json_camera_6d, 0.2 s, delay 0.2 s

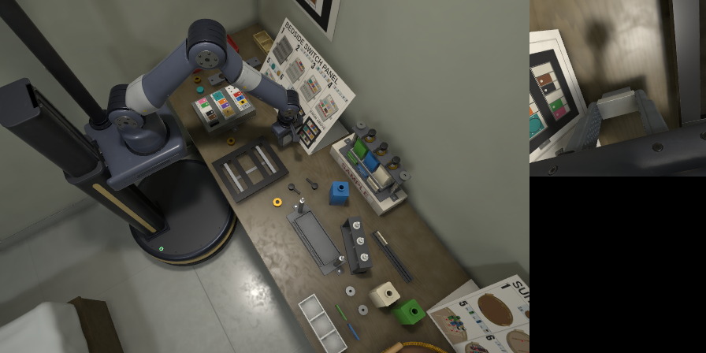R 83 -145 1258, 3 41 91, -82 53 -21, 44. Base. Camera 1122, -3 -41 -91
{"arm": {"position": [0.083, -0.145, 1.258], "rotation": [0.568, 0.746, -0.349, -0.823, 0.527, -0.213], "gripper": 0.044}, "base": [0.000, 0.000, 0.000]}

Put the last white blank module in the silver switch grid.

{"arm": {"position": [0.082, -0.153, 1.242], "rotation": [0.567, 0.746, -0.349, -0.823, 0.526, -0.213], "gripper": 0.034}, "base": [0.000, 0.000, 0.000]}
